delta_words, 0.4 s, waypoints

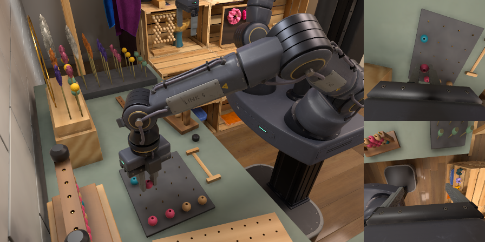R 20 360 1105, -1 100 0, -44 0 90, 110. L -81 538 459, 0 100 0, 81 0 58, 21. Base. Camera 612, 0 60 80, 100 -1 0

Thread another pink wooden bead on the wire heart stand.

R right 0 L right 19 up 27 away 97 tipaway 0 close 7 B500500500
